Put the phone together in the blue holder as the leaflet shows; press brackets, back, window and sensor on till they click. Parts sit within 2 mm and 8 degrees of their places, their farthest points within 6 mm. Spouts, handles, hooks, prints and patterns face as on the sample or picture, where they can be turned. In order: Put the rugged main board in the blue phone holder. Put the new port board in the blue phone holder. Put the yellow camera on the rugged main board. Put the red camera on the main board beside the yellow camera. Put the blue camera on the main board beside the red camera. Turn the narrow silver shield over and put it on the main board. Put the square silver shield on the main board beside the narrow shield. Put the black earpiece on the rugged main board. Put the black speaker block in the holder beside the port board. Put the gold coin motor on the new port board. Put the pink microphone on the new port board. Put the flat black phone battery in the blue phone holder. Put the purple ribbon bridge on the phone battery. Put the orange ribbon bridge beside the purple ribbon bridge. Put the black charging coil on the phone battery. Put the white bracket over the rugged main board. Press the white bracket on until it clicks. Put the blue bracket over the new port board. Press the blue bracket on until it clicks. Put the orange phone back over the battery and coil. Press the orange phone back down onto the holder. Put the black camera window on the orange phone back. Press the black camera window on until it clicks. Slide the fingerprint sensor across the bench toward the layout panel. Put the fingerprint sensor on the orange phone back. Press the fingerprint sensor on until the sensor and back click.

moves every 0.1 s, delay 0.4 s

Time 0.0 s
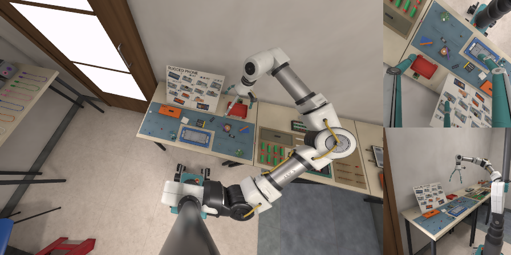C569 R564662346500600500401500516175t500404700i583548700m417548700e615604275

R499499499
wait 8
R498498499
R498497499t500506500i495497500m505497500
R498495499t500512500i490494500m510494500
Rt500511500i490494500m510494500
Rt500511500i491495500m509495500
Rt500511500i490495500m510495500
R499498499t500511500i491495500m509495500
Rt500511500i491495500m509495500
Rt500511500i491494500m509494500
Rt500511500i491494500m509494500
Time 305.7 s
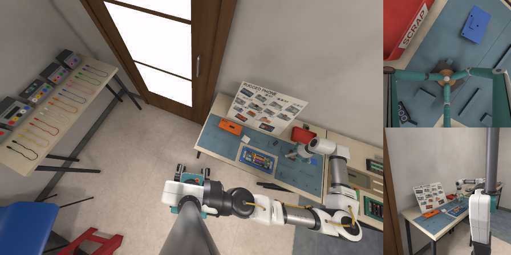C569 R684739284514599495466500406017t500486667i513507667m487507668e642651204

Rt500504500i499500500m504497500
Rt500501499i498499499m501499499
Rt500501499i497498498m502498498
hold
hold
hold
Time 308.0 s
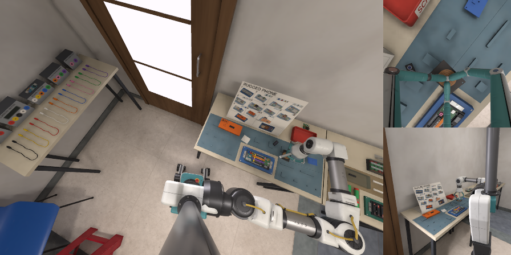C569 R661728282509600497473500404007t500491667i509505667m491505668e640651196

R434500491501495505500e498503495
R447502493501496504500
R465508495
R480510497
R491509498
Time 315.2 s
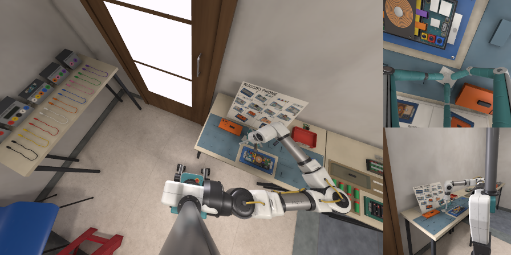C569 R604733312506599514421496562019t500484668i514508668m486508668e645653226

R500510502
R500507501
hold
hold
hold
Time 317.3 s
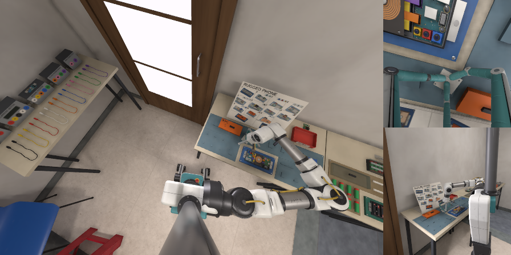C569 R605739314507599515421496562009t500490666i511506668m491505668e645654227

R499480491497478498500
R500479487495468497500
R500481483494462496500
R501485478494458496500
R501491473494456496500
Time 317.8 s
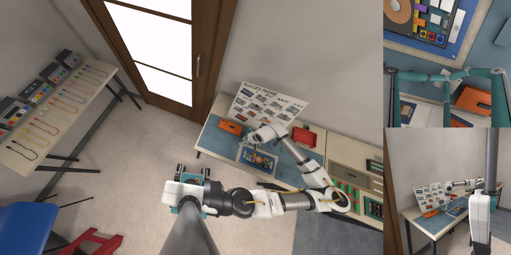C569 R605734312507599516419497558009t500490666i511506667m491505668e645653225

R501494471494456497500
R502497470494456497500
R502498469494456498500
R502498469494455499500
R502498469495455499500
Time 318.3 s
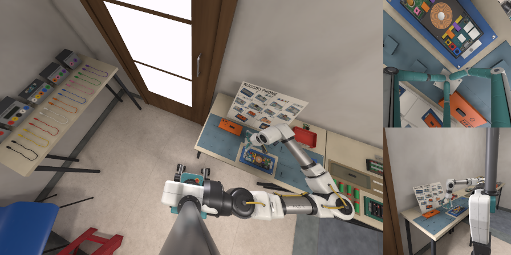C569 R605728305505599511401504511009t500490667i511506667m491505668e645652220

R502498469495455499500
R501498470495456500500
R501498471496458500500e495504473
R501500475496464501500e495505477
R500503481497471501500t500501499e496506482
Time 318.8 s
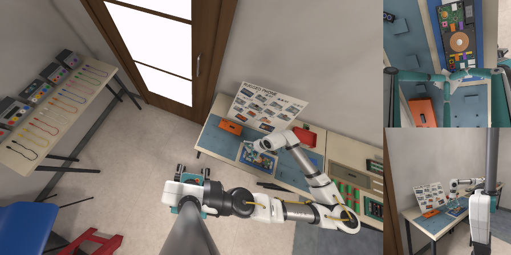C569 R606728293502600506413505451009t500490667i511506667m491505668e644651210

R500507488498481501500
R499511493499490500500
R499509496m503499499
hold
hold
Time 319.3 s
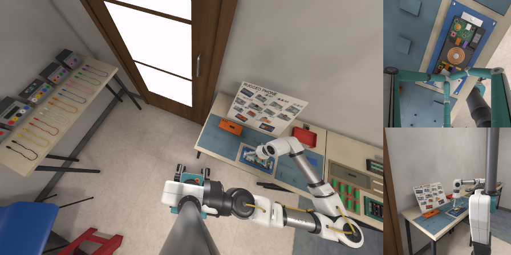C569 R607728282500600501451501413009t500490666i511506667m491505668e642651200

hold
hold
Ri496499498
hold
hold
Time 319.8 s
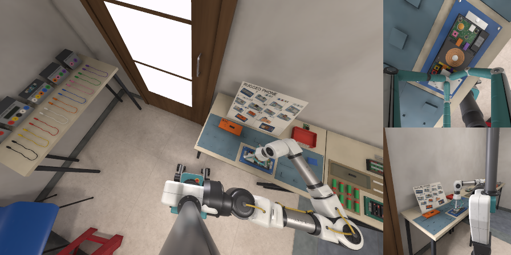C569 R607731280500600500459500409009t500490666i511506668m491505668e642651199

R499500501500498498500
R499501502500497496500
R499502502500496495500
R499504502500496494500
R499505501
R498506500
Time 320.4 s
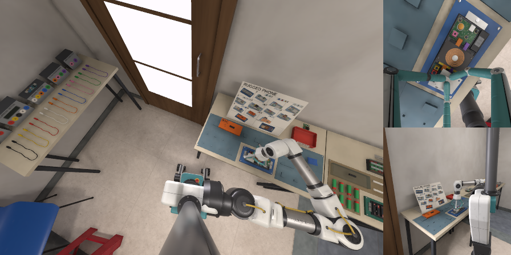C569 R607731281500600500459500409009t500490666i511506667m490505668e642651199

R498506499500499499500
R498505499
Rt500501500
hold
hold
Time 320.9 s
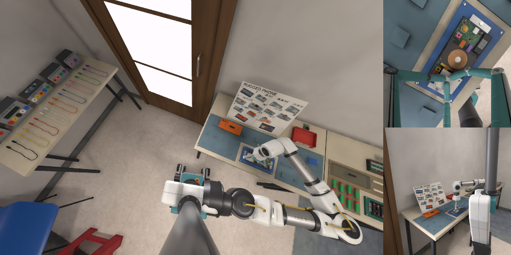C569 R607733281507600500463502407009t500490666i511506667m490505668e643651203

Ri498499499m502500500
R499500499t500499500i499500500m500499500
Ri501500500m499500500
Rt500498500i502501500m498501500
R499497499
R499495499i500501500
R499493499
R499492499t500499501m499501501
Rt500498501
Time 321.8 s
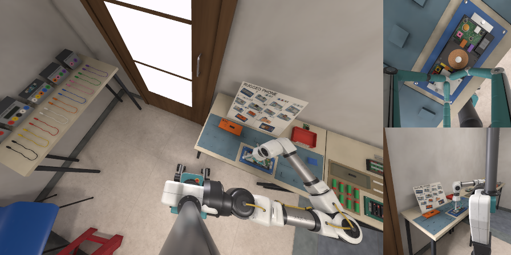C569 R607734281507600500464502407010t500490665i512506668m490505667e643651203

R499496500t500498501
Rm500501500
Rt500499501
hold
hold
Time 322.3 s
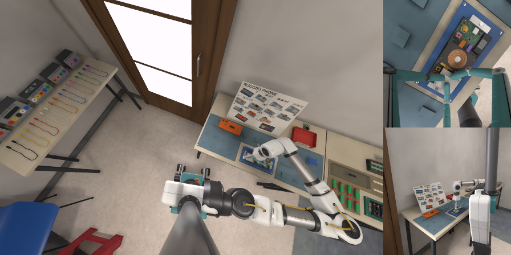C569 R607732281507600500464502407014t500488666i512507668m488506668e643651203

R495499499500500502500t500505500i496497500m504497500
R491499499500500504500
R488499499500500505500t500505500i496498500m505497500
R488499499500500505500t500505500i495498500m505498500
R490502499500500504500t500505500i495498500m505498500
R494505499t500505500i496497500m504498500
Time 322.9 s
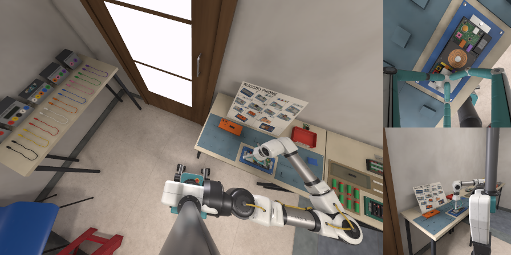C569 R607732281506600500464502407009t500489668i510505668m490505668e643651203

R497508499t500502498i497498498m503498498
R498510499t500503498i496497497m505497497
R499511499t500504498
R499513500
R499516500t500506497i493496498m507495496
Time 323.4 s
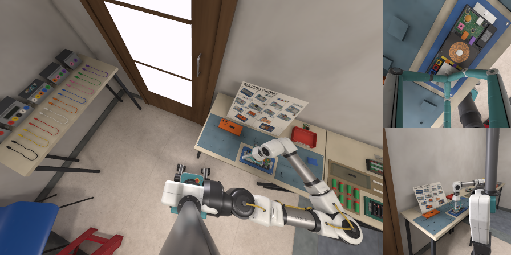C569 R603733281500600500464500407000t500495669i506503669m495503669e643651203

R499518499t500508496i489494497m511493494
hold
hold
Ri489494499
hold
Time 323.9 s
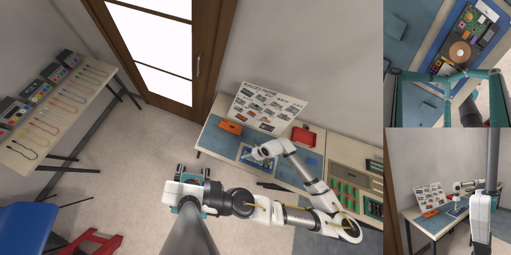C569 R604735282500600500463500407000t500496665i506504663m496503666e643651204

hold
R499509499t500506499i490495500m508495497
R499501499t500499500i497499502m502499499
R499491499t500491502i504503504m494503501
R502481499501499500500t500489503i507505505m491505502
R514476499501492500500t500492502i509505504e497502482
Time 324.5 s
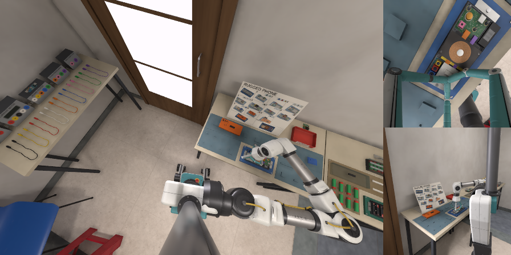C569 R604735282500600500463500407000t500496665i506503663m496503665e644651204

R530476498501485501500i504502501e494502474
R549484497501476502500
R563491496501471502500
R572495495501468502500
R576496495502467502500
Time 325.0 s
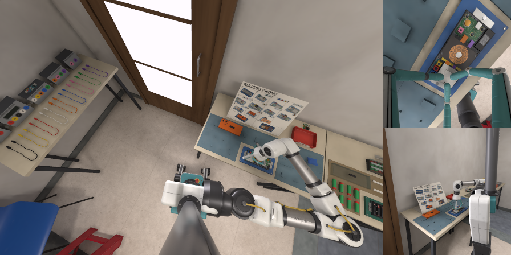C569 R606730281500600500468500405017t500485668i514508668m487507667e642651201

R577497495502466502500e495501486
R578497495503465501500e498502495
R578497495503465501500e500503500
R578497495503465501500e503501508
R577498495503466501500e505502514
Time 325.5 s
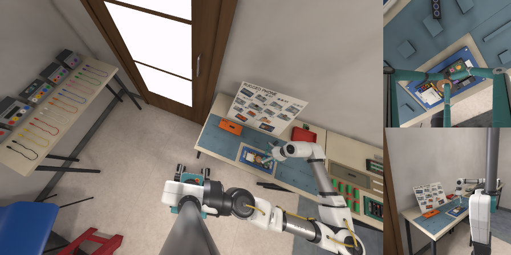C569 R632727280496600501507501400018t500485668i514508668m487508668e639651191

R577497496503466501500
R577497496503466500500
R577497495504465500500
R577497495504465500500
R576497495504466500500
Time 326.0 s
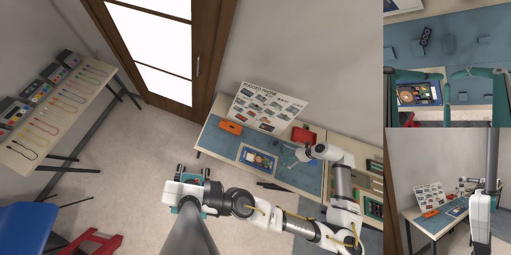C569 R663727278492600502552506415018t500485668i514508668m487508668e639652191

R572497495504468500500
R568497496504470500500
R558498496503473500500
R548500497503477500500
R531504498502484499500
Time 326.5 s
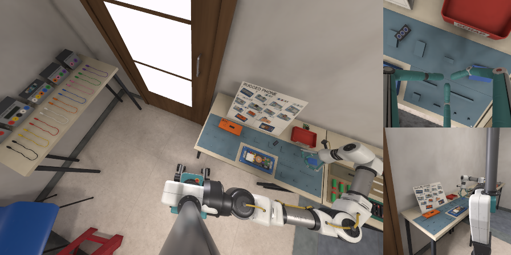C569 R694726277489599503585511448018t500485668i514508668m487508668e642651204

R515509498
R504508498
R499505498
hold
hold
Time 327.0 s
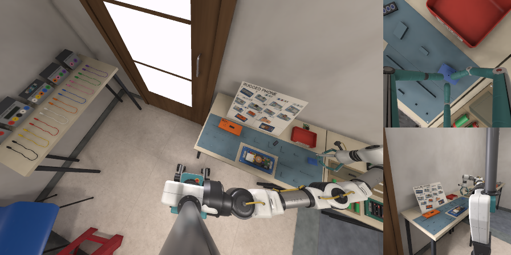C569 R715727275486599503596515478018t500485668i514508668m487508668e644652230

hold
hold
hold
R495502498
R494507498500501500500
R493513498500503500500
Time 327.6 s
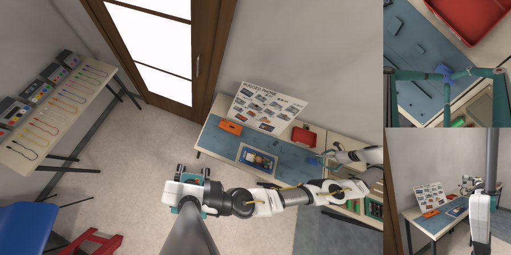C569 R716729275487599503597513480018t500485668i514508668m487508668e644653233

R493516498500503499500
R493517499500503499500
R493516498
R494513498500502500500
R494510498
R496506499
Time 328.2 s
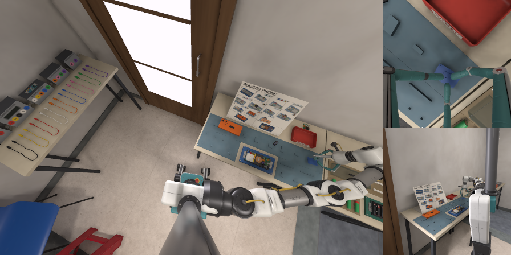C569 R715733275487599503597513478018t500485668i514508668m487508668e644655231

R496502499
hold
hold
hold
Rt500505500i495498500m504497500
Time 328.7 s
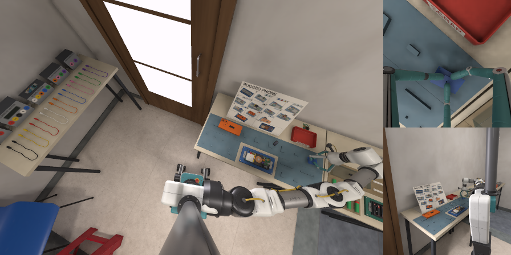C569 R714739275488599503596513475018t500485668i514508668m487508668e644656229

hold
Rt500505500i495497500m504497500
Rt500500501i499499499m501500499
Rt500502499i497498498m504499498
hold
Rm503499498
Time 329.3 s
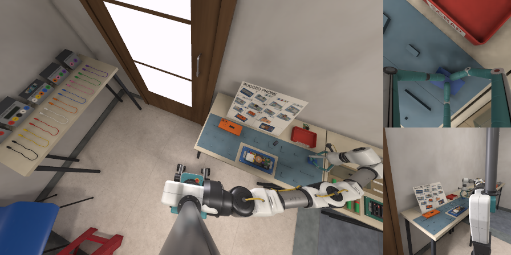C569 R714739275488599503596513475010t500489667i510506668m490505668e644657229

Rt500501499
hold
hold
hold
hold
R495498499
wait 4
